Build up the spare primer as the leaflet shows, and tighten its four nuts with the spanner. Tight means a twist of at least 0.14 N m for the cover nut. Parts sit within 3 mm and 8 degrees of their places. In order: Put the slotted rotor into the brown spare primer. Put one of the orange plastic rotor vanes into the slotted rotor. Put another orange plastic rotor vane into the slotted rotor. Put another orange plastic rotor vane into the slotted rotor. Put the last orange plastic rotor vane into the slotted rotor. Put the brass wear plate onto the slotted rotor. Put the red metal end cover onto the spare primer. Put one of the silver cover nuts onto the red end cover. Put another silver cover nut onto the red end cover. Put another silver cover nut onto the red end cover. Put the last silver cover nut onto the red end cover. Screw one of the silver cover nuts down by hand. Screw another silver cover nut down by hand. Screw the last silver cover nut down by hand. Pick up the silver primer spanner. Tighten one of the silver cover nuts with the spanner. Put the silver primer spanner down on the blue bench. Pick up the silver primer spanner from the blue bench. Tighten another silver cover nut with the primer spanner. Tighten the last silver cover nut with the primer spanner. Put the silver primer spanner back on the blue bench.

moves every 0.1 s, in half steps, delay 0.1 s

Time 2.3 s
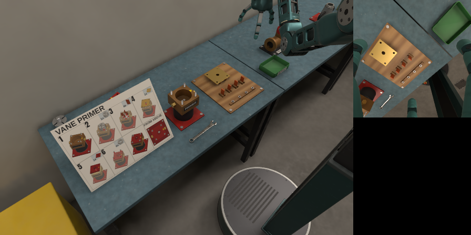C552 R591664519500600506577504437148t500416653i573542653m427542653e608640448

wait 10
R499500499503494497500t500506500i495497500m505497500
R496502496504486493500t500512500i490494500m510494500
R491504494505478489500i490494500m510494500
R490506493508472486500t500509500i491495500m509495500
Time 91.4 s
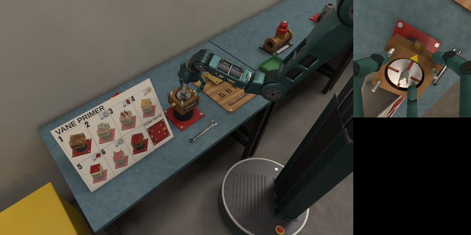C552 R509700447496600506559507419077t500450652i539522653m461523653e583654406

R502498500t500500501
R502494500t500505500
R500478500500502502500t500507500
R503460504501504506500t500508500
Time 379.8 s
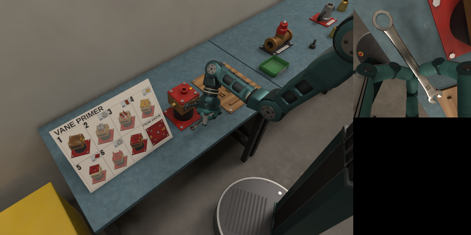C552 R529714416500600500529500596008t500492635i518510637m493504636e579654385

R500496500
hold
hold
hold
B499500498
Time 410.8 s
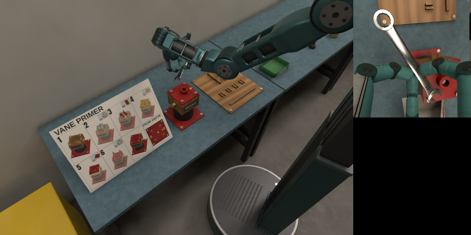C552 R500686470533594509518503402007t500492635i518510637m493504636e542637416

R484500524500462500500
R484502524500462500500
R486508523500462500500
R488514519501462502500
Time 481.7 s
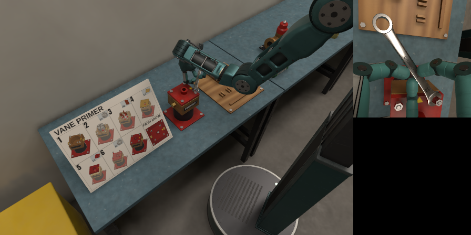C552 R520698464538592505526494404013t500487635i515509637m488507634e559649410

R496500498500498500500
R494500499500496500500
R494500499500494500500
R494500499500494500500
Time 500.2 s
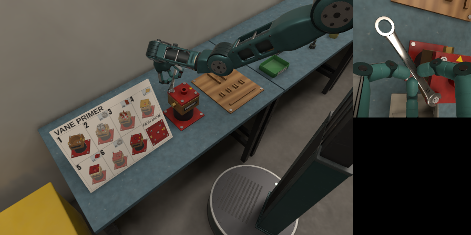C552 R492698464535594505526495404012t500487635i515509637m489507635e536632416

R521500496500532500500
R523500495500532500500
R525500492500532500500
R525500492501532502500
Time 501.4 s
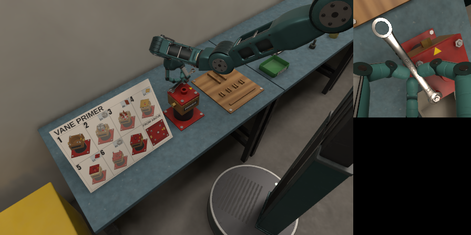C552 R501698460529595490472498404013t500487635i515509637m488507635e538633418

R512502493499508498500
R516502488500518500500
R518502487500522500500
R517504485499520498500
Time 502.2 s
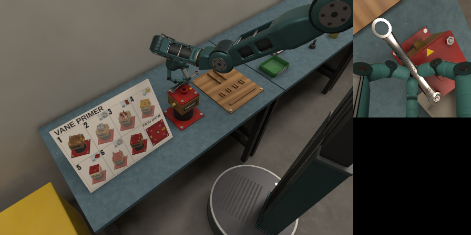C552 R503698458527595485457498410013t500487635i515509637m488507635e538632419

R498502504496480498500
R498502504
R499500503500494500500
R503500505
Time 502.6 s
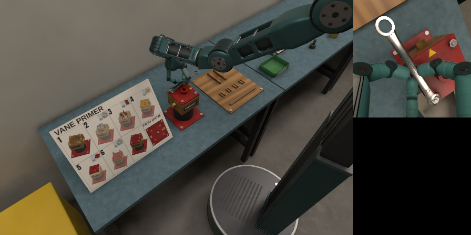C552 R503698458530594486465497406013t500487635i515509637m488507635e537631419

R506500506500498500500
R508498509
R509498511
R510498513
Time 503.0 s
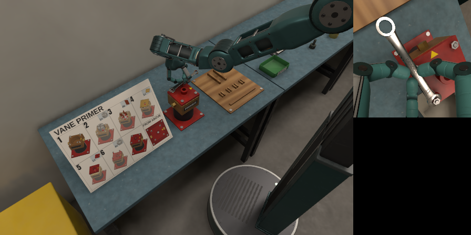C552 R504698460530594486465497406013t500487635i515509637m488507635e538632420

R508498514
R508500514
R507500512
hold
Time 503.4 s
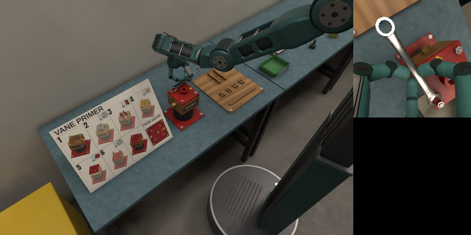C552 R506698463530594486465497406012t500487635i515509637m488507635e539632421

hold
hold
hold
hold
R500494500
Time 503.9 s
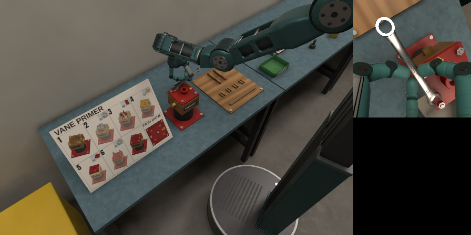C552 R506698463530594486466497406012t500487635i515509637m488507635e539632421

R500488500
R500476500500496500500
R499466503499492498500
R504462514496482498500
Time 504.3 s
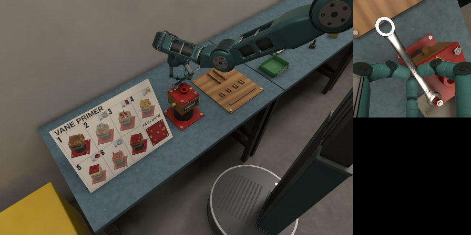C552 R506694463530594487468497405012t500487635i515509637m488507635e539633421

R505462527495472496500
R507476542495466496500
R507490554497466495500
R509506558497466495500
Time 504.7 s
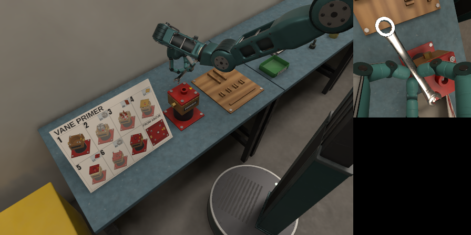C552 R507688470535593490488495401012t500487635i515509637m488507635e540632423

R507516554497464495500
R505528539498466497500
R503538524498470497500
R504538510498480497500
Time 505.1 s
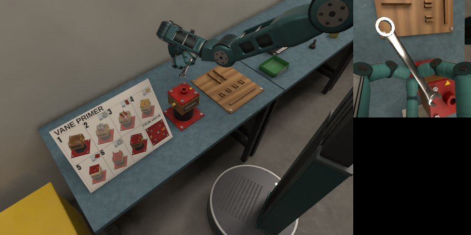C552 R509692480540591498513492401012t500487635i515509637m488507635e541632426

R501528502500488500500
R500516500
R500504500500498500500
hold
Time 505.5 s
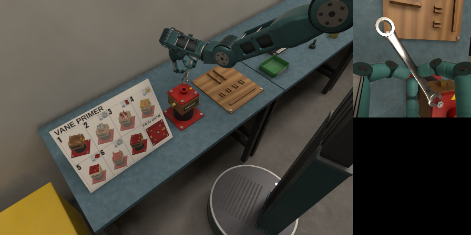C552 R509698481541591501521491403012t500487635i515509637m488507635e542632426

hold
R504500495500508500500
R506502491498514501500
R505500492498510501500
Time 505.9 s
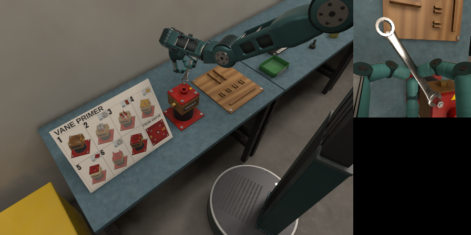C552 R510698480542591499517491402012t500487635i515509637m488507635e541632426

R501500494500504500500
R500500496
hold
R501500497
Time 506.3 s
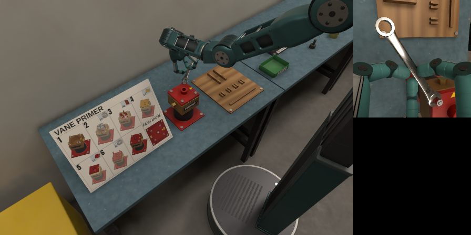C552 R510698479541591497514491401012t500487635i515509637m488507635e541632426

hold
R503500498500502500500
R506498499500504500500
R506498499500506500500
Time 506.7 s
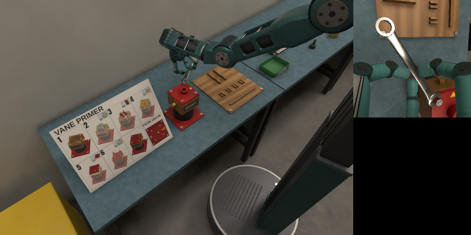C552 R510698479541591497513491401012t500487635i515509637m488507635e542633425

R505500497500508500500
R506500494500510500500
R509500492500514500500
R509500492500514500500
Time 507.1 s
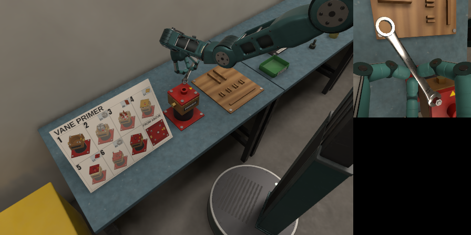C552 R511698478541591494507491401012t500488635i515509637m488507635e542632426

R507500493499512498500
hold
R500498500500502500500
hold
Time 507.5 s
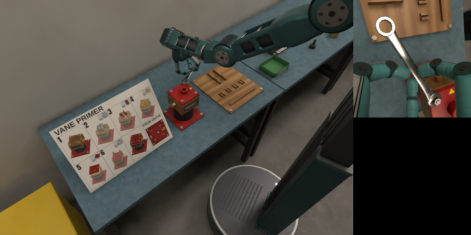C552 R513698477541591491499490400012t500488635i515509637m488507635e542632426

hold
R501500497499502498500
R500500493
R501500490500502500500
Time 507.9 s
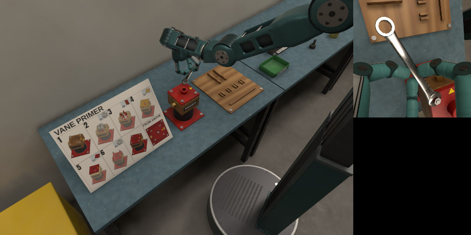C552 R513698476541591490498490400012t500488635i515509637m488507635e541631426

R501500490501502502500
R500500493502502503500
R502500496502502503500
R505500497502506503500
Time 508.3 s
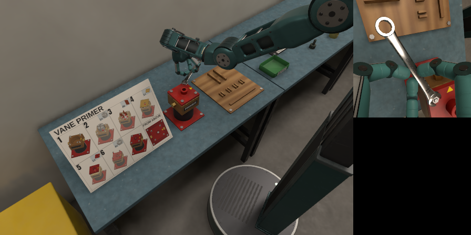C552 R513698475539592491497491400012t500488635i515509637m488507635e543634425

R507498496502512503500
R515500493501522502500
R520500490501532502500
R520500487500536500500
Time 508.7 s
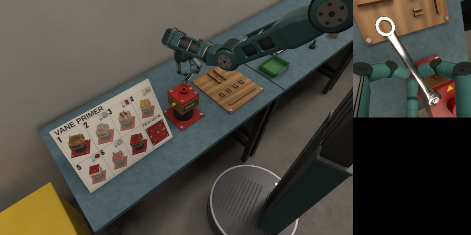C552 R516698473536592486481492402012t500488635i515509637m488507635e544635425

R521500485500536500500
R518498484500536500500
R517498482500536500500
R516498481500536500500
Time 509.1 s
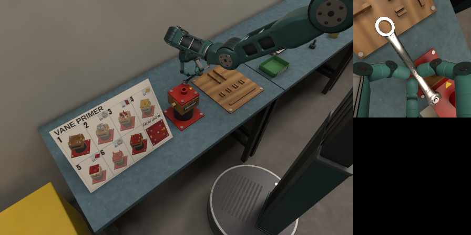C552 R519698470530593477456493411012t500487635i515509637m488507635e546635426

R517500478503536501500
R515500479506536501500
R512500478507534503500
R511500477506534501500
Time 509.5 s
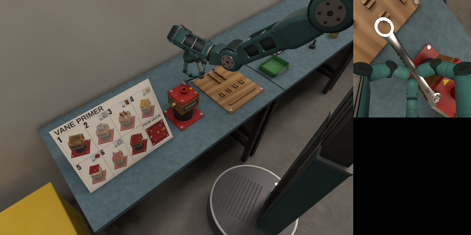C552 R522698465521594474431495428013t500487635i515509637m488507635e549637425

R511498477506532501500
R507500484503520501500
R504500491500508500500
hold
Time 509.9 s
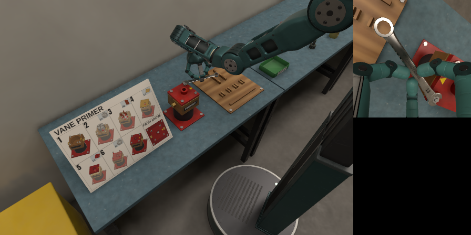C552 R523698462517595473423496437013t500487635i515509637m488507635e550639424

R501500497
hold
R502500499500498500500
R499500503497492499500
R499500506497488499500
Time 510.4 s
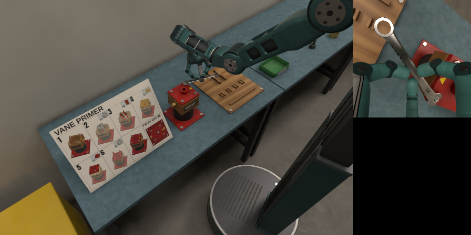C552 R523698462517595472423496436013t500487635i515509637m488507635e550639425

R499500506497490499500
hold
R504498502
R507498503
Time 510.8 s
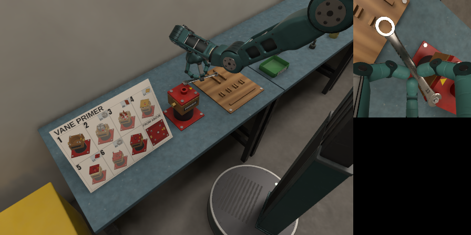C552 R523698463519594472426495433013t500487635i515509637m488507635e550638425

R510498505
R513500506
R514500508492500498500
R514500508486502497500
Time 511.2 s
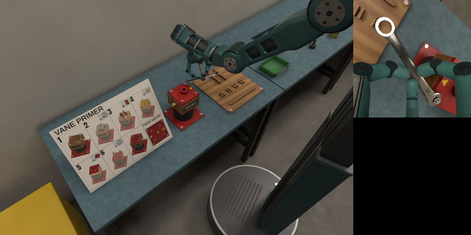C552 R525698464520594471426495433012t500487635i515509637m488507635e550638427

R511498507489502497500
R508498509496498500500
R499498514500484500500
R491498520500472500500
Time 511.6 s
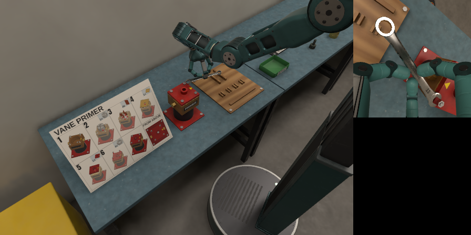C552 R527698466521591465427491432012t500487635i515509637m488507635e550636429

R486498523500468500500
R484500524501468502500
R483500522501466502500
R482498520502466499500
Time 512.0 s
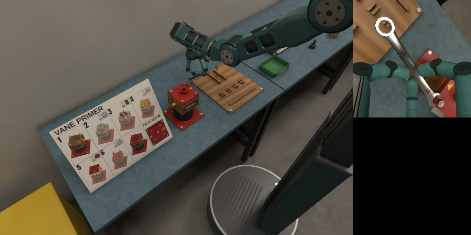C552 R525698471528591471445491417012t500487635i515509637m488507635e547634430

R479498520502468499500
R478500518500468500500
R478500518500466500500
R477500516501466502500
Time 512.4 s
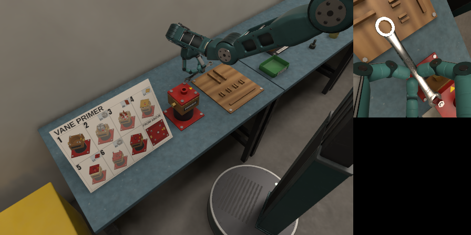C552 R520698475536591479467491406012t500487635i515509637m488507635e544632429

R476500515501468502500
R475500513500468500500
R474498511500468500500
R475498508501470502500
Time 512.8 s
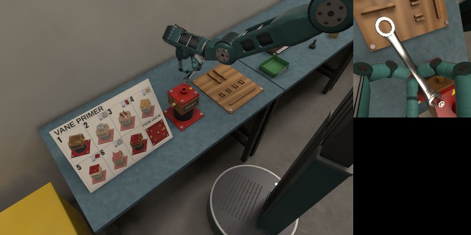C552 R515698479540591488492491401012t500487635i515509637m488507635e542631428

R483500503501480502500
hold
hold
hold
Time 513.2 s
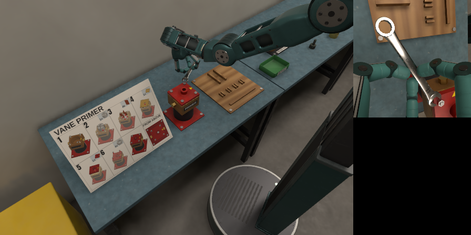C552 R512698480540591494504492400012t500487635i515509637m488507635e542631427

R500500500499500498500
R500500496498498497500
R499500494
R499500494
